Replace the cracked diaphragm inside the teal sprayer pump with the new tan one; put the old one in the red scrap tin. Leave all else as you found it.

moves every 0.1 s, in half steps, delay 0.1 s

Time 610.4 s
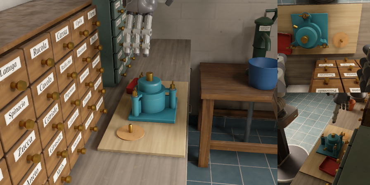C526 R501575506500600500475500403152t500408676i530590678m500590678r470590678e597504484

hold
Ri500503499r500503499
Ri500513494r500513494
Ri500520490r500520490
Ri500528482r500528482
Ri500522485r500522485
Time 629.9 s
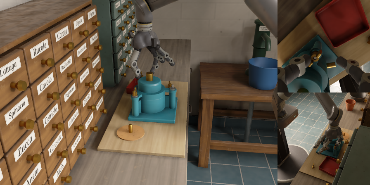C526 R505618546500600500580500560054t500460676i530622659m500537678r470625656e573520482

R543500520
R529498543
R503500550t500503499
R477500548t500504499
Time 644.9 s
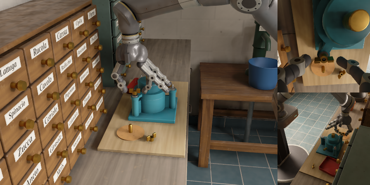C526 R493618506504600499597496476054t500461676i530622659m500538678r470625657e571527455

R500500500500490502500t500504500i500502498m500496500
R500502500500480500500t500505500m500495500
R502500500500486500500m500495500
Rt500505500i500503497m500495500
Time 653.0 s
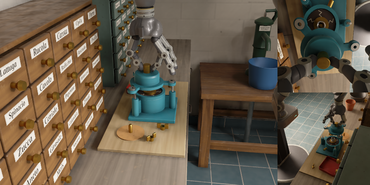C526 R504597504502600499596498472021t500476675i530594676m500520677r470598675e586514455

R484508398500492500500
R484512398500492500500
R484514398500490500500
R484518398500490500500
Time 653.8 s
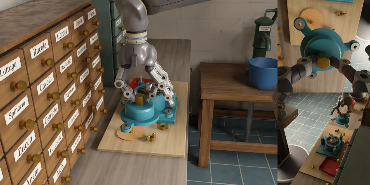C526 R496607456503600500599497487021t500476675i530594676m500520677r470597676e589520435

R486538407498492502500
R487546411500492502500
R486552415500490502500
R488558426500490500500
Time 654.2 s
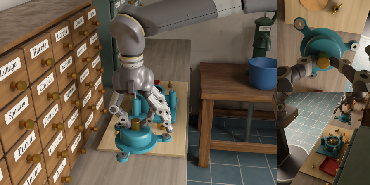C526 R493616438503600500600497493021t500476675i530594676m500520677r470596676e588525429

R490560443500492500500
R496556464498494502500
R500548484498494502500
R501534496
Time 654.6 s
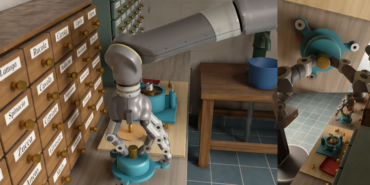C526 R492630426503600500600497499021t500476675i530594676m500520677r470596676e585533423

R500522502
R500512502
R502506502
hold
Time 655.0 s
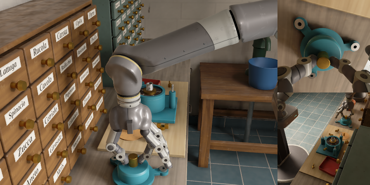C526 R491636426503600500600497500021t500476675i530594676m500520677r470596676e583536421

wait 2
R500496500
R500500500t500518493m500473488
Rt500506498m500490497
Rt500499500m500501500
Rt500498500m500502500
Rt500497500m500503500
Rt500496500m500503500
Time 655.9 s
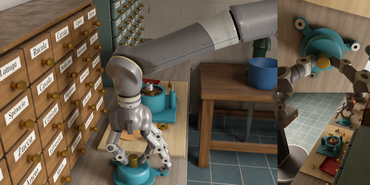C526 R491636426503600500600497500026t500473675i530594676m500522677r470596676e583536421

Rt500490500i500514493m500511500r500514492
R500494500t500492500i500517491r500517490
R500486500i500517490r500516490
R502476500t500498500i500516489r500515489
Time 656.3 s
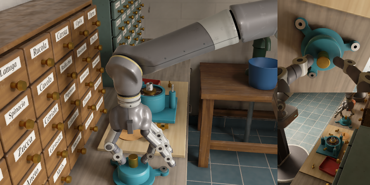C526 R491635426503600500600497500044t500465676i530609669m500532677r470611668e583535422

R501466504i500514490r500513490
R503460521500496500500i500511492
R507460543500492500500i500506495
R512462568500490500500r500502498
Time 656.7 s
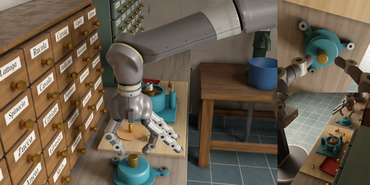C526 R492628429502600500600498502046t500464676i530623658m500533677r470624658e585532423

R515464587500488500500
R518468596500486500500i500502498
R517472598500486500500i500503497
R517476598502488500500
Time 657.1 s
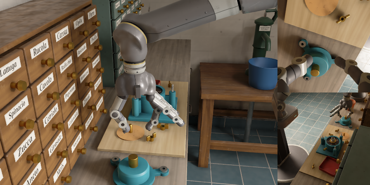C526 R495620448502600500599498512046t500464676i530622659m500533677r470625657e587524432

R515478598502488500500
R517478600500486500500i500504496
R517480600500486500500
R517482600500486500500
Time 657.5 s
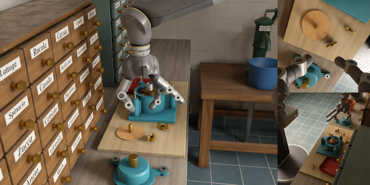C526 R499615474501600500597499524046t500464676i530622659m500533677r470625657e588516445

R517484598500488500500
R517486598502488500500
R519486600502486500500
R517488600500486500500
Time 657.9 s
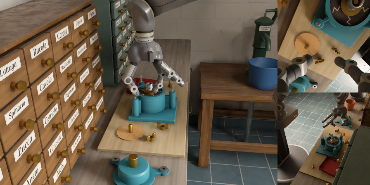C526 R503611496501600500594499534046t500464676i530622659m500533677r470625657e588512455

R517492600500488500500
R517498600500488500500
R516502594500488502500
R513512572500490502500
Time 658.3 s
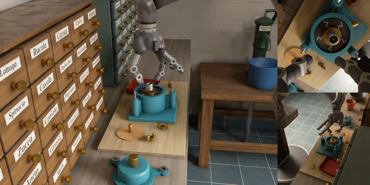C526 R507611515501600500591500542046t500464676i530622659m500533677r470625657e586512463

R508518547502492500500
R503512521
hold
hold
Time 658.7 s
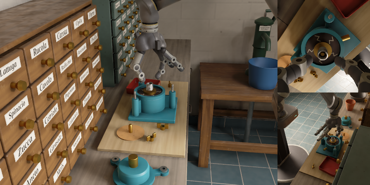C526 R508613524500600500589500546046t500464676i530622659m500533677r470625657e583513468

hold
R500520500
R500538500
R500542500
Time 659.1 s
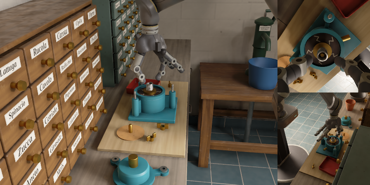C526 R508616524500600500589500546046t500464676i530622659m500533677r470625657e583513468

R500536500
R500524500
R500514502
hold
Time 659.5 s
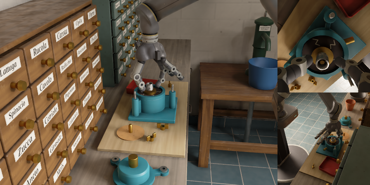C526 R508623524500600500589500546046t500464676i530622659m500533677r470625657e579516467

hold
hold
R500502498t500508500i500503498m500493500
Rt500511500m500489500
Rt500511500
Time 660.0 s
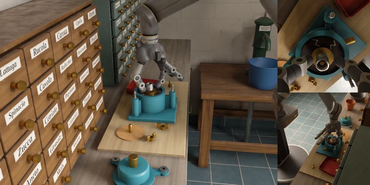C526 R508624524500600500589500546036t500469676i530623658m500529678r470625657e579516467

Rt500503499i500500499m500496499r500499501
Rt500511497i500495504m500484495r500494505
Rt500519493i500493506m500471488r500493506
Rt500524490i500492506m500464483r500493506
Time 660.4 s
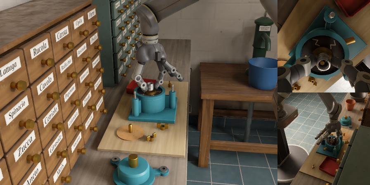C526 R508624524500600500589500546027t500474675i530622659m500524677r470622659e579516467

Ri500492506r500492506
R500496502i500492506r500492506
R500490502t500523491i500492505m500465484r500492506
R500480500i500492505r500492505
